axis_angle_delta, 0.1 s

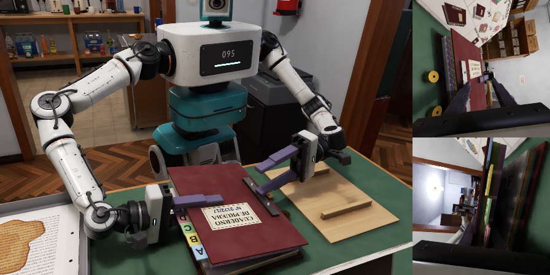R 470 -251 58, 19 97 -14, -2 -14 -99, 30. L 494 -134 107, 0 -99 -16, 0 -16 99, 62. Base. Camera 907 -564 536, -74 48 -48, 53 85 2

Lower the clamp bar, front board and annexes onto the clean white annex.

right position: -0.1 -0.2 0.5; rotation: 0.95 -0.07 0.32 0.3; gripper: 4.5
left position: -0.1 0.0 -0.6; rotation: 1.00 -0.01 0.03 0.7; gripper: 6.4
base: 0.0 0.0 0.0
